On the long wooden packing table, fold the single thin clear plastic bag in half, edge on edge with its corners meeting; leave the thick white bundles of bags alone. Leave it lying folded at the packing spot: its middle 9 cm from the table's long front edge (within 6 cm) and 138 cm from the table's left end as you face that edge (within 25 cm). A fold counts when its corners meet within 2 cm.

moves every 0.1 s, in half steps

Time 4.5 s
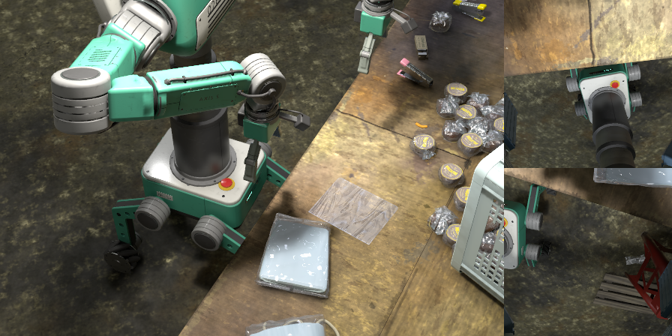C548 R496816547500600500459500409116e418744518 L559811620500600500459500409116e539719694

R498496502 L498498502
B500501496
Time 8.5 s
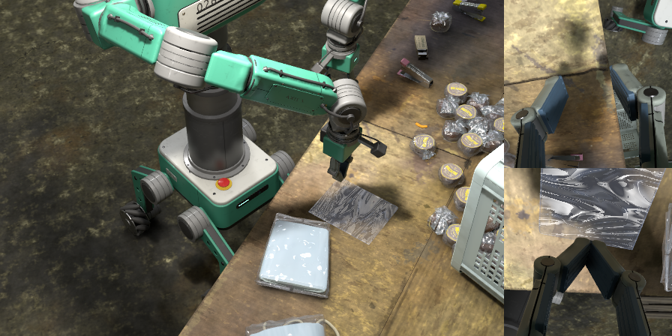C548 R537843557499600500439500421000e460753554 L540837618500600500413500550040e572724671

hold
hold
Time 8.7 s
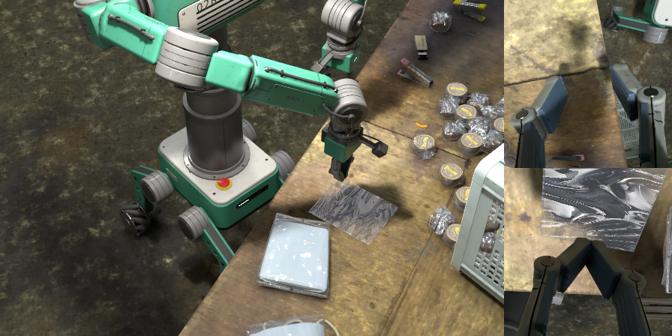C548 R538843557500600500439500421000e460753554 L540836618500600500414500550040e573724671

hold
L498498500
hold
R496496500
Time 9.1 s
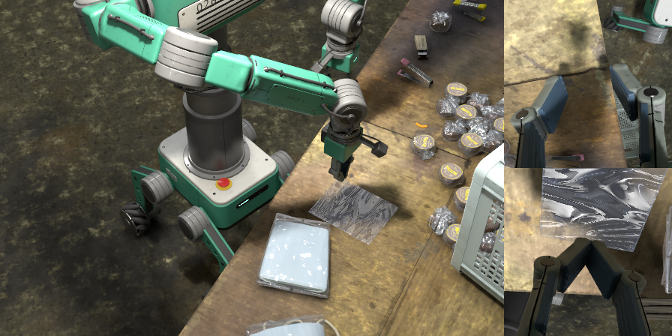C548 R538843557500600500439500421000e460753554 L540836618500600500413500550040e573724671

R494494500 L496496502
hold
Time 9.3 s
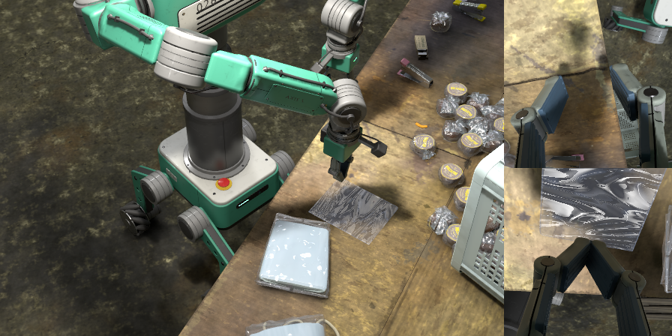C548 R537843557500600500439500421000e460753554 L540837618500600500413500550040e573724671

hold
L498496500
hold
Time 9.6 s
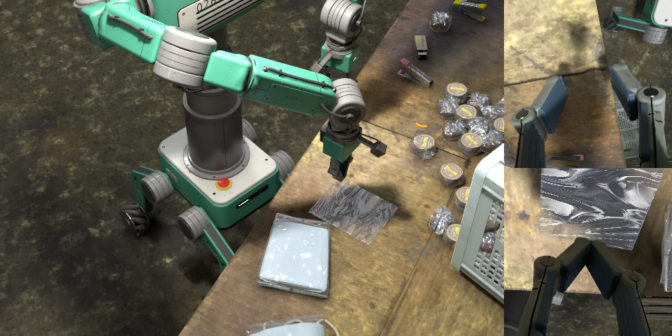C548 R537843557500600500439500421000e460753554 L540836618500600500413500550040e572724671

R502502500
R510514498
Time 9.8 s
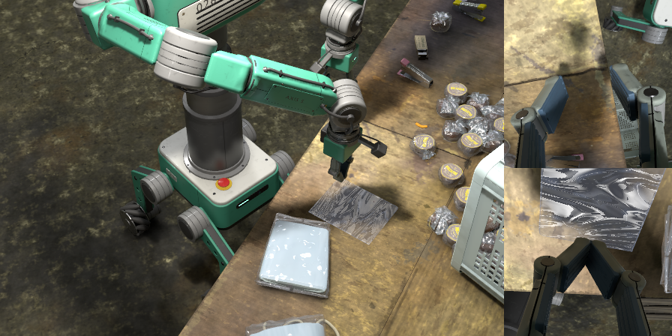C548 R538843557500600500439500421000e460753554 L540836618500600500413500550039e572724671

R522530496500498500500
R534548493
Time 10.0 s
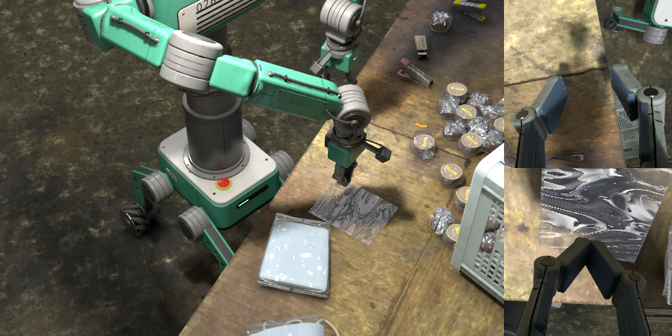C548 R541848556500600500439500421000e462756555 L540836618500600500413500550040e572724671

R536554491498498500500
R528546494498498500500
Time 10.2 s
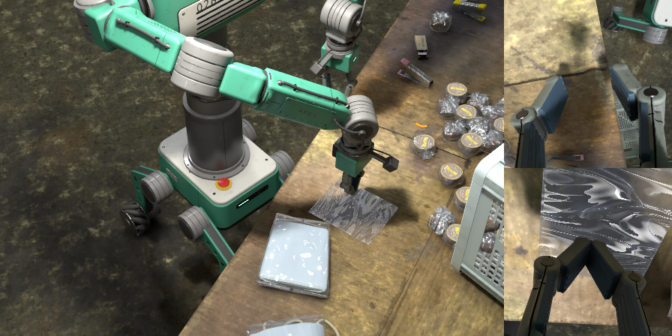C548 R544852555499600500440500420000e467762557 L540836618500600500413500550040e572724671

R518534496e520546508
R508526498
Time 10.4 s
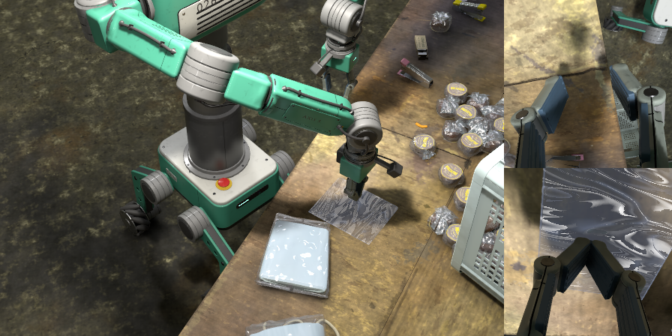C548 R546857555499600500440499420000e469766558 L540836618500600500413500550040e572724671

R502522500
R500516500
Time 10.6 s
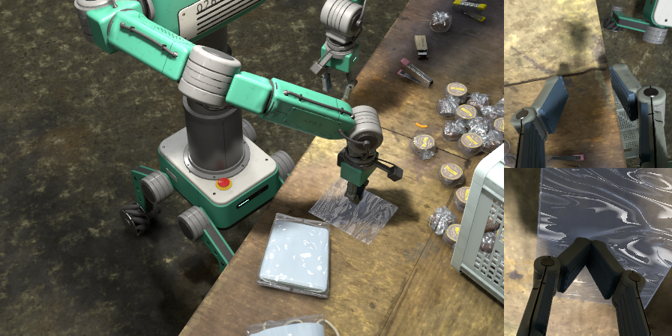C548 R547860555499600500440499420000e470768558 L540836618500600500413500550040e572724671

R498512502
hold
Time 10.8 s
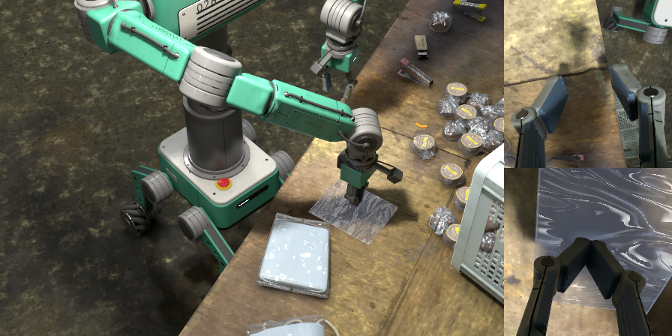C548 R547861555500600500440499420000e470769558 L540836618500600500413500550040e572724671

R498500500
hold
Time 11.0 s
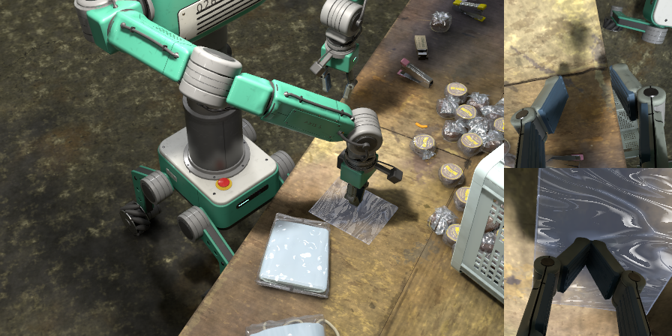C548 R547861555500600499440499420000e470769558 L540836618500600500413500550040e572724671

hold
hold
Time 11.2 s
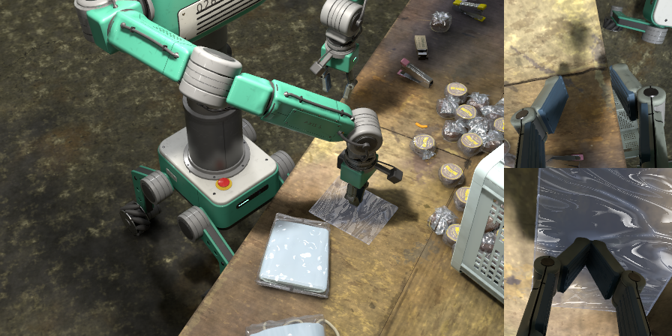C548 R547861555500600500440499420000e470769558 L540836618500600500413500550040e572724671

R492500514500498500500
R484500532
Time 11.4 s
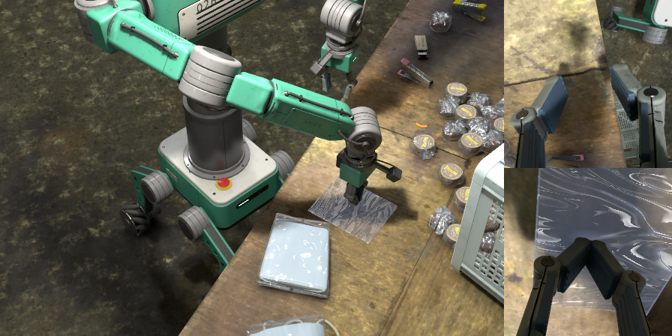C548 R546861555500600500440499420000e470769558 L540836618500600500413500550040e572724671

R475500550500496500500
R467500564500494500500
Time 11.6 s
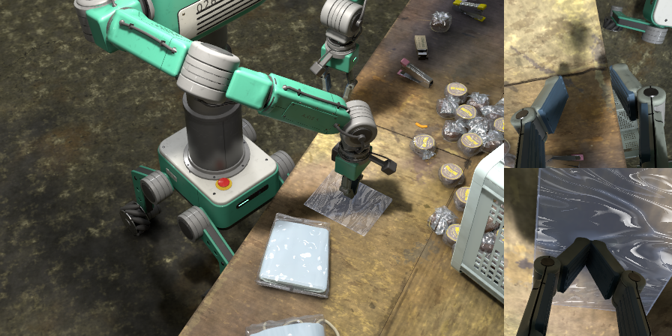C548 R543861562500600499442499419000e469766558 L540836618500600500413500550040e572724671

R463500573500492500500e494476500
R463500575500492500500e496480502
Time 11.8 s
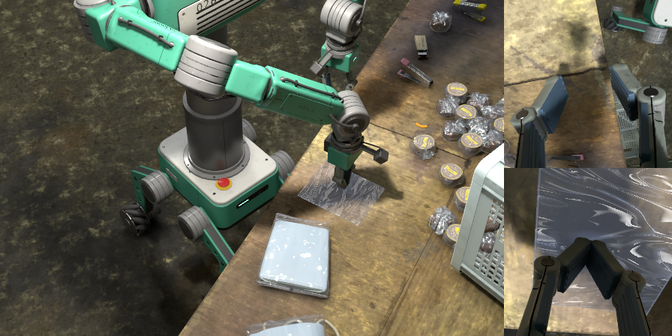C548 R540861570500600499444499417000e469762558 L540836618500600500413500550040e573724671

R463500575502492500500e500480506
R463500575502494502500e504482510
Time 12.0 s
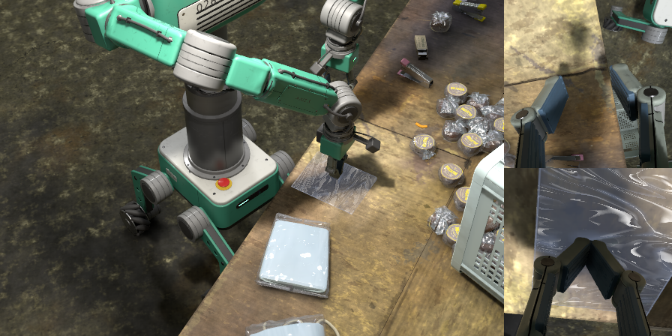C548 R537861575500600499446500416000e468759559 L540836618500600500413500550040e573724671

R465500575500494502500e508482514
R467500570500494500500
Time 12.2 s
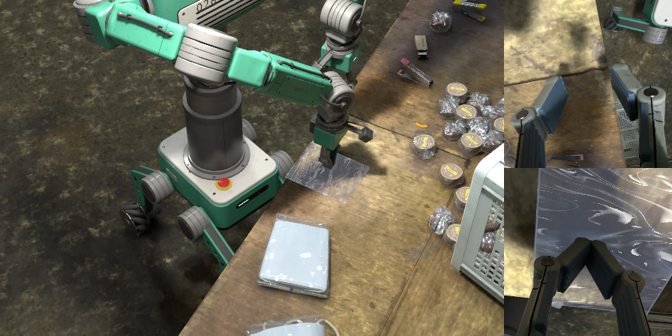C548 R533861585500600499448499414000e469757560 L540836618500600500413500550040e573724671

R473500554502494500500
R479500538
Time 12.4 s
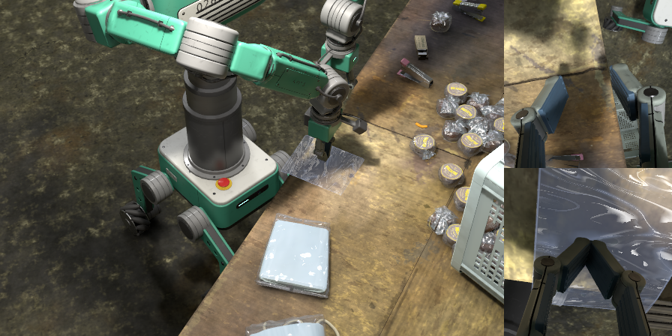C548 R530861590500600500450500414000e470754562 L540836618500600500413500550040e573724671

R488500520500498502500
hold
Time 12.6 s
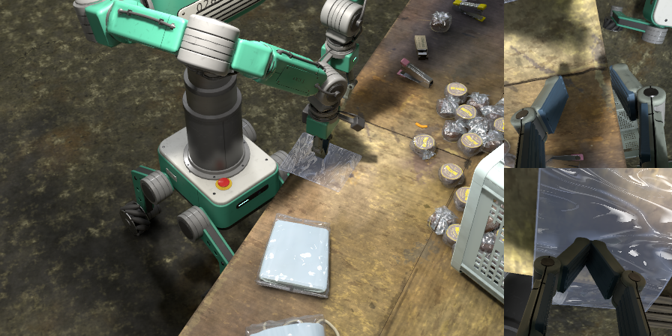C548 R530861591500600499450499413000e470753563 L540836618500600500413500550040e573724671

hold
hold
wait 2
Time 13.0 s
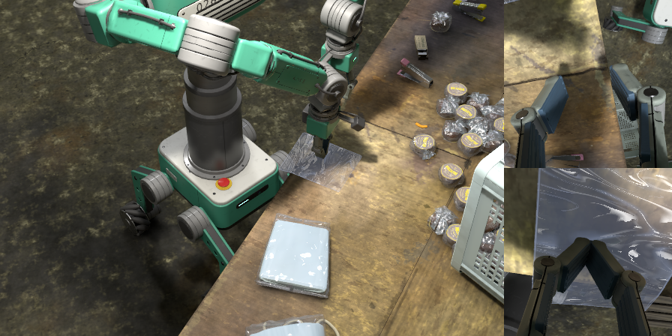C548 R530861591499600499450499413000e470753563 L540836618500600500413500550040e573724671

Le508508500
Le526524504
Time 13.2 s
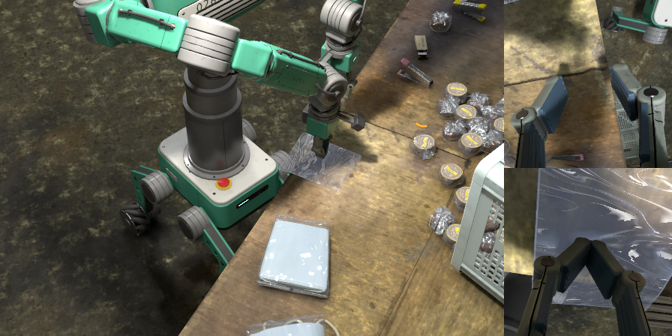C548 R530861591499600499450499413000e470753563 L540836618500600500413500550040e573724671

Le548544507
Le558558511
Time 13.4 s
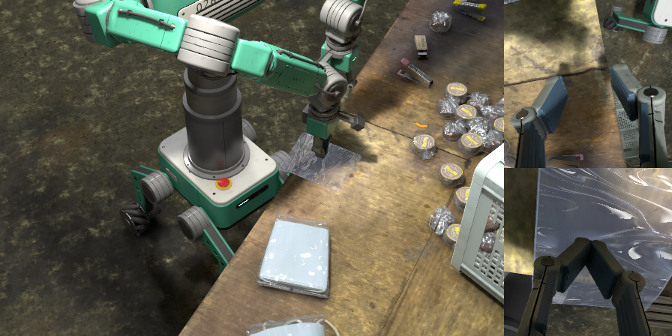C548 R530861591500600499450499413000e470753563 L540836618500600500413500550040e577728672

Le560566511
Le558572511
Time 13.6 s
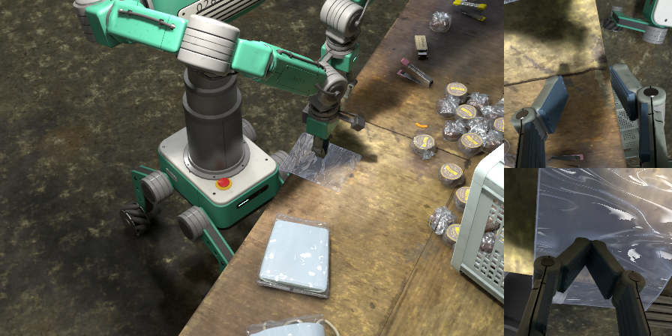C548 R530861591499600499450499413000e470753563 L540836618500600500413500550040e584735673

Le552574509
Le544574507
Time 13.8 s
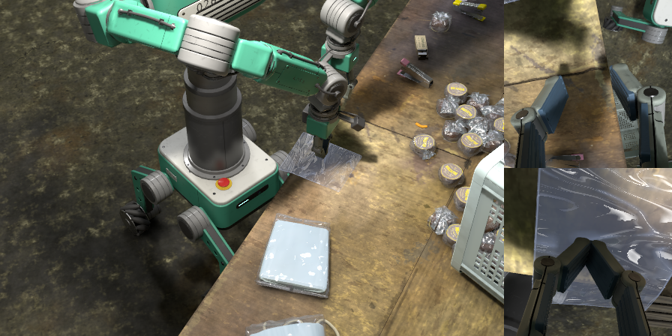C548 R530861591499600499450499413000e470753563 L540836618500600500413500550040e589742674

Le540578507
Le538584507
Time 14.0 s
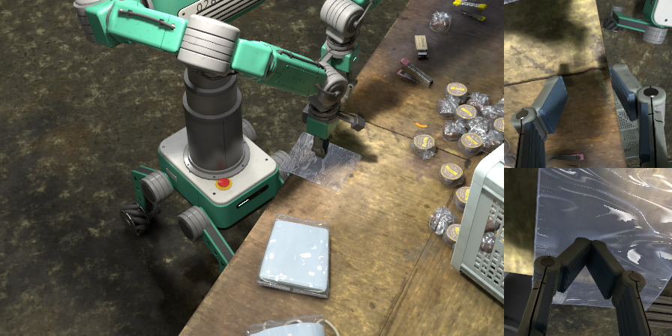C548 R530861591499600499450499413000e470753563 L540836618500600500413500550040e594750675

Le532584506
R498494500 L494500498498500498500e518566498
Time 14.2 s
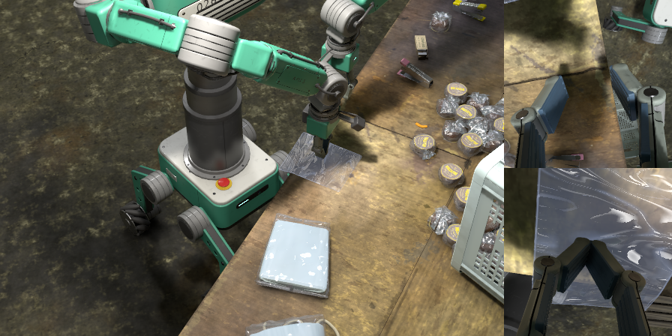C548 R530861591499600499450499413000e470753563 L540836618500600500413500550040e597759676

R498480500 L482504490494500494500e500532484
R502472494506500496500 L464510481488502488500e479508460
